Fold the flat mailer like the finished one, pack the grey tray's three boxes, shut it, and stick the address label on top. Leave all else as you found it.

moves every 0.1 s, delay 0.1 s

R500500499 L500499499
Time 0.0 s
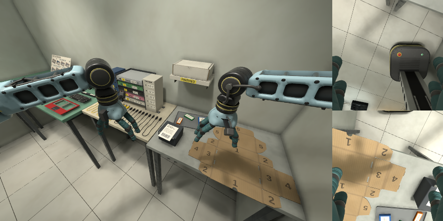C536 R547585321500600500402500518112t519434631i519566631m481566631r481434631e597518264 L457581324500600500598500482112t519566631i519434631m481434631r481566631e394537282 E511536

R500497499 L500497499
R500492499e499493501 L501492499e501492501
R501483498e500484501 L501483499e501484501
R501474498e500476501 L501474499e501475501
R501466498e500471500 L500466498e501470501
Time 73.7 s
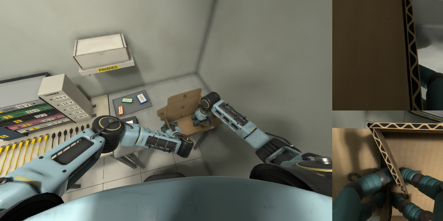C557 R553664334499600502408500462000t522506626i519523627m481507628r481491628e594600270 L505659322471564571407500462006t519513629i519490628m481490629r481512629e455587283 E493557

hold
hold
L500500500500500500500
hold
hold
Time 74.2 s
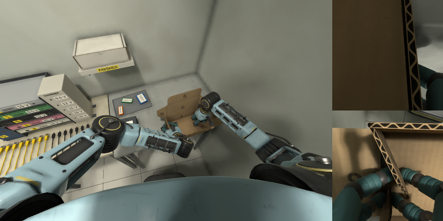C557 R553664334499600502408500461001t522506626i519523627m481507628r481492628e594600269 L505659322471564571408500462006t519513629i519490629m481490629r481512629e454587283 E493557

hold
Li500503499m500504499r500495498
Lt500499499i500501499m500502499r500498499
Lt500501500i500499500m500499500r500501500
Lt500503500i500497500m500497500r500503500
Lt500505500i500495500m500495500r500505500
Lt500509501i500489501m500489501r500510501
Li500489502m500489502
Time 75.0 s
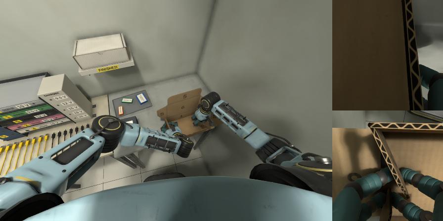C557 R553664334499600502408500461001t522506626i519523627m481507628r481492628e594600269 L505659322471564571408500462017t519518629i519485629m481485629r481517630e454587283 E493557

Lt500506502i500491502r500507501
Li500494501m500495501r500504501
Lt500502501m500497501
hold
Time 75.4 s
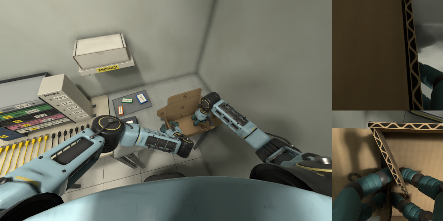C557 R553664334499600502408500461001t522506626i519523627m481507628r481492628e594600269 L505659322471564571407500462032t519524631i519476630m481477631r481524631e454587283 E493557

L501494498499500500500r500501500
L502485495495500498500i500499501m500499500r500501500
L504473490487500495500
L505463487478500491500
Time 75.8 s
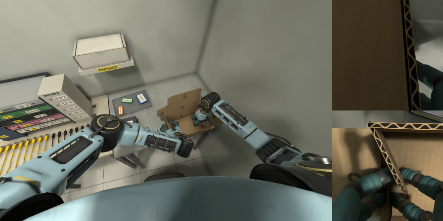C557 R553664334499600502408499461001t522506626i519523627m481507628r481492628e594600269 L505655320473569567407500462033t519524631i519475631m481475631r481525631e452585284 E493557

L504460485472501486500
L501461485470502481500
L492468486476504474500
L481476487484504467500
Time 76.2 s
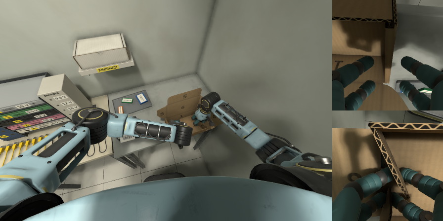C557 R553664334499600502408499461001t522506626i519523627m481507628r481492628e594600269 L506644315490589544407508463034t519524631i519475631m481475631r481525631e439580288 E493557

L472483487493504462500e405495478
L467487487498504459500
L465489487501504458500
L465491487501504457500
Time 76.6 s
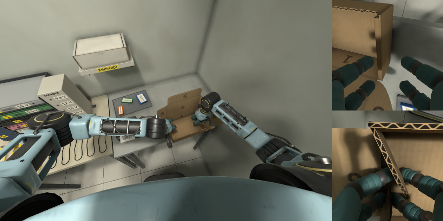C557 R553664334499600502408500461001t522506626i519523627m481507628r481492628e595600269 L499641312524588541415540466034t519524631i519475631m481475631r481525631e411579279 E493557

L464491488502504457500
L463492491502504458500
L461493503502504464500
L461495518501504471500
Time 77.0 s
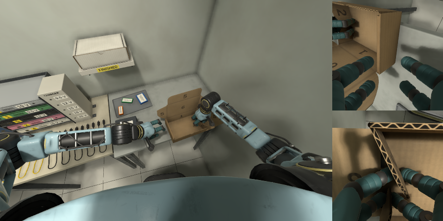C557 R553664334499600502408500461001t522506626i519523627m481507628r481492628e595600269 L489638309560569541438572470034t519525631i519475631m481475631r481525631e389575260 E493557

L463496535501504481500
R500510498 L467497547501503489500
L470498555501502495500
L474498557501502499500e526445552
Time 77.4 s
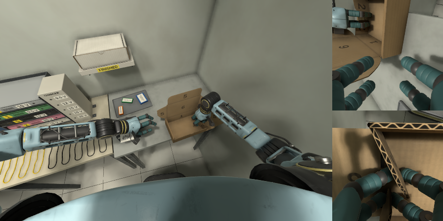C557 R553664334499600502408500461001t522506626i519523627m481507628r481492628e595600269 L479637320573557538450582472034t519525631i519475631m481475631r481525631e387562265 E493557

L489498550e529461545
L509498538
L527499526
L537500518
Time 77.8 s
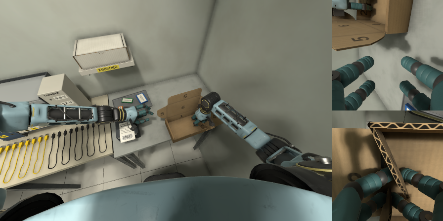C557 R553663334499600502408500461001t522506626i519523627m481507628r481492628e595600269 L480637334573557537449582474034t519525631i519475631m481475631r481525631e395553277 E493557

L532500512
hold
L510500503500500500500
hold
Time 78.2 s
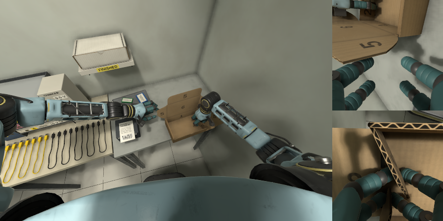C557 R553663334499600502408500461001t522506626i519523627m481507628r481492628e595600269 L486636336573557537449582474034t519525631i519475631m481475631r481525631e399556280 E493557

hold
hold
L503500489
L508500478
L515500468500496500500
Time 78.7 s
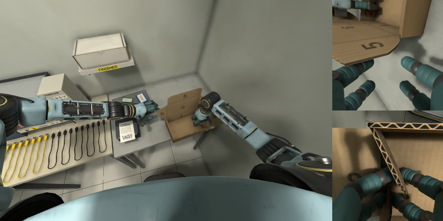C557 R553663334499600502408500461001t522506626i519523627m481507628r481492628e595600269 L487636333573557537449582473034t519525631i519475631m481475631r481525631e398558279 E493557

L519500467500491500500
L519500471500481500500
Ri500498500m500499500 L517500478501471501500i500499500e507586436
L518500484501463501500i500497500e524582441
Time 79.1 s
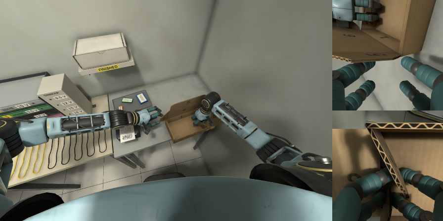C557 R554663334499600502408500461001t522506627i519523627m481507628r481492628e595600269 L493637325569558543452582468031t519525631i519478631m481475631r481525631e395579264 E493557

L520500490501458500500e540574451
L523499495502456500500i500495501e554567462
Rr500501500 L526498499501456499500i500494502
Ri500499500m500499500 L527498502501456499500i500493502
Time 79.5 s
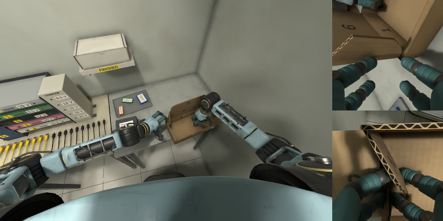C557 R554664334499600502408500461001t522506627i519523627m481508628r481492628e595600270 L498638322546558567467581452029t519525631i519479629m481475631r481525631e407601251 E493557

L528498505501457499500i500492502
L527498509501457500500i500492502
L525498514501459500500e586519502
L520498520501467500500
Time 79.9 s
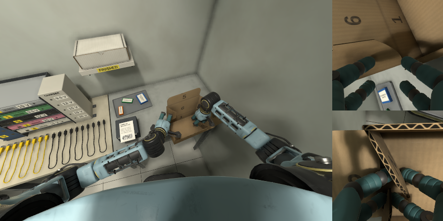C557 R553664334499600502408500461001t522506626i519524627m481508627r481492627e594600270 L504637324513558581491582443033t519525631i519475631m481475631r481525631e431612248 E493557

L515498525501477500500i500495501
R500510498 L509498521500487500500i500495501
Rt502504498 L505499512500495500500
L503500492500506500500i500496501
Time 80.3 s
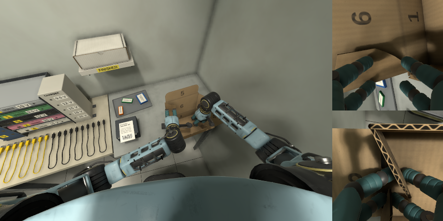C557 R553664334499600502408499461002t522507626i519525627m481508627r481492627e594600269 L508637330493557582505582443035t519525631i519473631m481476631r481525631e444612251 E493557

L502500475500516500500i500497501
Ri500498500m500499500 L503501464500525500500i500498501
Rt502504498 L504501459500531500500i500499500
L503500457500533500500i500501500e444493489
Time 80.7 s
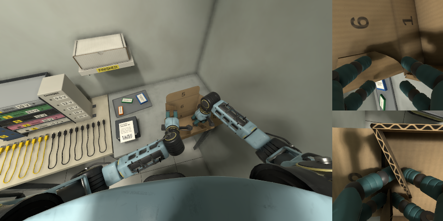C557 R553664334499600502408499462002t523507626i519525627m481508627r481492627e594600269 L509637323505557582496582443037t519525631i519471632m481475631r481525631e435612247 E493557

L503500456500532500500e446490492
L502500465499524500500i500503499
Li500503499
hold
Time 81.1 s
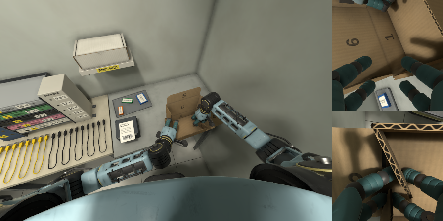C557 R553664334499600502408500461002t523508626i519526626m481508627r481492627e595600269 L510637311530557576479582447035t519525631i519473632m481475631r481525631e422610245 E493557

hold
hold
Li500501500
hold
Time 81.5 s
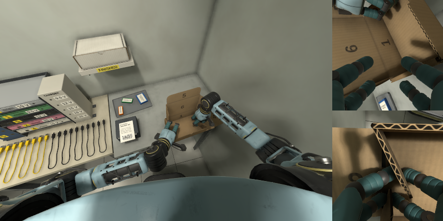C557 R553664334499600502408500461002t523508626i519526626m481508627r481492627e594600269 L510637310532558575478582447034t519525631i519474631m481475631r481525631e420610245 E493557

R500509497 L498500499500502501500
R500504497 L489500496497507509500
R498499496 L479500491494514519500
R488498492500501499500 L471499487491519527500
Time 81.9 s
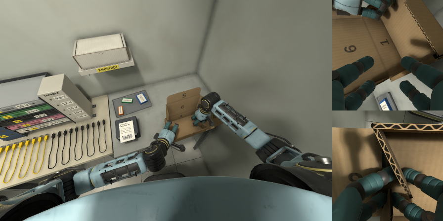C557 R553664334499600502408500461002t523508626i519526627m481508627r481492627e594600269 L508637308532561572469579447033t519525631i519475631m481475631r481525631e418608246 E493557

R476498488 L466499485490522531500
R465499484t502504498 L464498483489524532500
R460499482500501500500r500502499 L463499482488524533500
R459500482 L463499482488524533500e485478526
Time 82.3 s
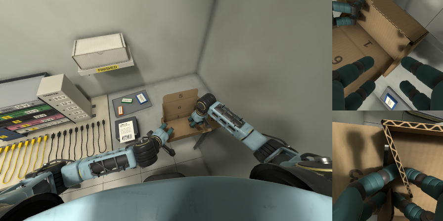C557 R543663329500600502407500462002t525509626i519527627m481509628r481491628e592602268 L496637303523579556431554452033t519525631i519475631m481475631r481525631e410602252 E493557

R459500482500501500500t502503499 L464499483488524533500
R460500482500501500500 L464499483488524533500
R459500481 L466499484489523532500
R459500481500501500500 L475500487492517524500
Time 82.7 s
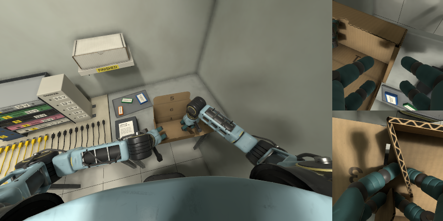C557 R533663324500600502407500463002t526509627i519527628m481509628r481491628e586605268 L487637298509589544410526465033t519525631i519475631m481475631r481525631e407596259 E493557

R461501482 L485500492495510515500
R471501487
R483502492
R492505496 L499500499
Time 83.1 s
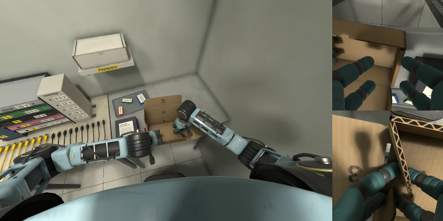C557 R523663320500600502407501464002t526509627i519527627m481509628r481491628e580607268 L483637296501592540405513473033t519525631i519475631m481475631r481525631e407595261 E493557

R498509498
hold
R500509499i500497500
Rt501503499
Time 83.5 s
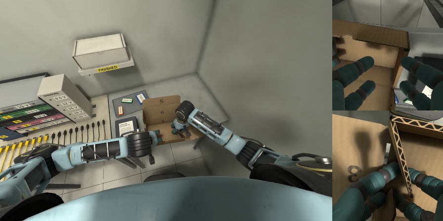C557 R522664321499600502407500464002t526509626i519527627m481509628r481491628e579607269 L482637297501592540405513473033t519525631i519475631m481475631r481525631e407595262 E493557

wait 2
Rt501501499i500499500m500499500r500501500 L510507516488505501500
Rt500499500i500499500m500499500r500499500 L519514531477510501500
Rt500497500i500502500m500502500r500498500 L525525541470512501500
Rt499496501i500505501m500505501r500496501 L524533541470511500500
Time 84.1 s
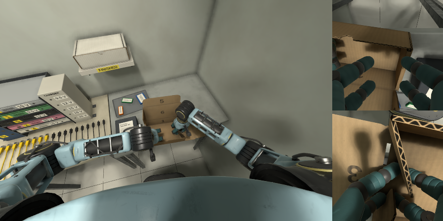C557 R522664321499600502407500464002t526509626i519527627m481508627r481490627e580607269 L485640301501596528403508476033t519525631i519475631m481475631r481525631e413595268 E493557

Rt498483503i500513502m500514502r500487502 L518544534477508501500
R500507499501502500500t495469505i500519504m500521504r500480504 L511550526484504502500
R500502498501510500500t494462504i500524504m500525504r500476504 L505550518490502502500
R502497496502518500500t495464503i500526504m500525504r500478504 L501544512
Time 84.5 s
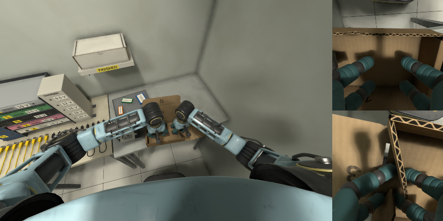C557 R522664320499600502407499464019t522495627i519530628m481517628r481484628e579607269 L491653311501600503401501483033t519525631i519475631m481475631r481525631e424595273 E493557

R506492496505519500500t497471501i500524502m500521502r500481503 L499537508
R509486495508515501500t498495502i500491502m500501501r500500502 L498530505
R510477495511509502500t499506502i500489500m500491500r500504500 L499520501
R509470494514504502500t500511502i500489500r500511500
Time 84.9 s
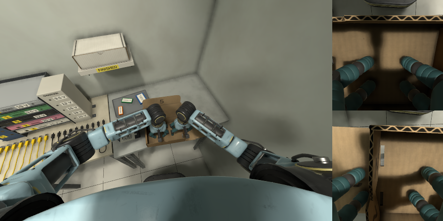C557 R524660319498600508402500482057t518468631i519541632m481533631r481469632e582608264 L491663314500600500401500483033t519525631i519475631m481476631r481525631e428596273 E493557

R507466495518502503500t501504501i500491499m500494500r500506500
R506464495521501503500t501505500i500489500m500495500r500506500e525495478
R509464493526500504500i500488500m500496500e532492471
R512464491530500505500t500501500m500499500 L498512499i500499501m500498501
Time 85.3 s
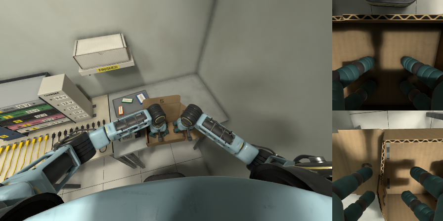C557 R526651318496597525401500484042t519475631i519532632m481526631r481475632e590607259 L491663314500600500401500483033t519525631i519476631m481476631r481526631e428596273 E493557

R515466490534500505500t500509498i500490498m500488497r500513497
R515469490535500506500t500501500i500495500m500499500r500500499 Lr500499501
R511477492527499504500i500497500 Li500498501
Lm500497501
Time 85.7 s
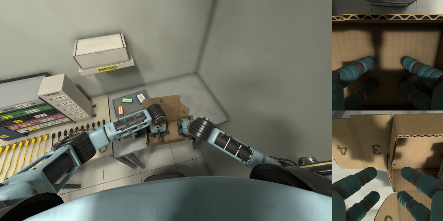C557 R530641316491582556401500485027t519480631i519523631m481520630r481481630e602601248 L491663314500600500401500483033t519525631i519476631m481476631r481525631e428596274 E493557

Rr500497501
Lt499500501
hold
Lt499500501r500499501
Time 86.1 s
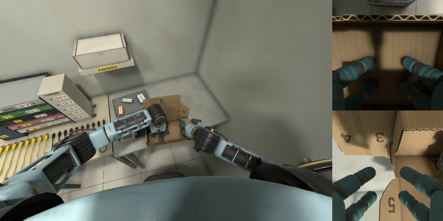C557 R531638315490576564401500483030t519477631i519523631m481523631r481477631e604599246 L491663314500600500401500483033t519525631i519475631m481476631r481525631e428597274 E493557

Lm500497501
hold
R500501502
Li500498502
Lm500496502
R500501502
hold
Li500497501
